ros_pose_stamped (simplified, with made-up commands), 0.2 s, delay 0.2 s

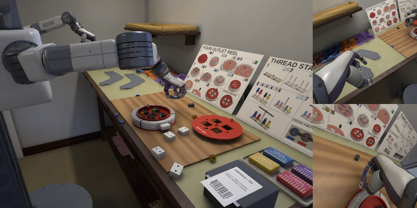R 625 -246 865, 4 -1 -100, 87 -50 4, 7, tips 18 30 107, 18 61 108, 7 44 70, -10 40 62, -21 40 56. L 422 360 1030, -10 -36 -93, -97 23 2, 27, tips 15 -14 124, 21 -77 125, 6 -34 76, -9 -32 67, -20 -34 61. Base. Camera 69 -959 1225, 49 78 -39, 85 -53 0
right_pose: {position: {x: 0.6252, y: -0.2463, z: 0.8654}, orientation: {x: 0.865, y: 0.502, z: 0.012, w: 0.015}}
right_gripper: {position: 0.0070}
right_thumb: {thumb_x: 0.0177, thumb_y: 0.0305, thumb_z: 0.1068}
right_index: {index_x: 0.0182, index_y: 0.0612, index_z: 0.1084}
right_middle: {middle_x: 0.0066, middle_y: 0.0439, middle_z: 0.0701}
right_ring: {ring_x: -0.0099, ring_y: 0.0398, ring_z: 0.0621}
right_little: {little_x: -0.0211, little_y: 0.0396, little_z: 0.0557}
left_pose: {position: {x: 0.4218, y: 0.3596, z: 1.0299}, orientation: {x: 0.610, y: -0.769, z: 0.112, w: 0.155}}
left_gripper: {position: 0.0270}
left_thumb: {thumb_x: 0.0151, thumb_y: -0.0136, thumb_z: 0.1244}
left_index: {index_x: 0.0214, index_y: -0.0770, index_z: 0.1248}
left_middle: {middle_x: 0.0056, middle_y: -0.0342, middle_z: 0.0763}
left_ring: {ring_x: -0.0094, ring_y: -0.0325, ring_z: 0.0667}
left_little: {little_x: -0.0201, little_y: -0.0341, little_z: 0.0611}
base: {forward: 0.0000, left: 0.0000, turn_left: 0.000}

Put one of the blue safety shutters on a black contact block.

right_pose: {position: {x: 0.5826, y: -0.2610, z: 0.8741}, orientation: {x: 0.930, y: 0.367, z: 0.009, w: 0.017}}
right_gripper: {position: 0.0000}
right_thumb: {thumb_x: 0.0177, thumb_y: 0.0344, thumb_z: 0.1049}
right_index: {index_x: 0.0190, index_y: 0.0558, index_z: 0.1061}
right_middle: {middle_x: 0.0066, middle_y: 0.0439, middle_z: 0.0657}
right_ring: {ring_x: -0.0099, ring_y: 0.0398, ring_z: 0.0591}
right_little: {little_x: -0.0210, little_y: 0.0398, little_z: 0.0531}
left_pose: {position: {x: 0.4221, y: 0.3596, z: 1.0298}, orientation: {x: 0.611, y: -0.769, z: 0.112, w: 0.155}}
left_gripper: {position: 0.0269}
left_thumb: {thumb_x: 0.0153, thumb_y: -0.0136, thumb_z: 0.1244}
left_index: {index_x: 0.0214, index_y: -0.0768, index_z: 0.1248}
left_middle: {middle_x: 0.0056, middle_y: -0.0339, middle_z: 0.0765}
left_ring: {ring_x: -0.0089, ring_y: -0.0323, ring_z: 0.0672}
left_little: {little_x: -0.0188, little_y: -0.0338, little_z: 0.0617}
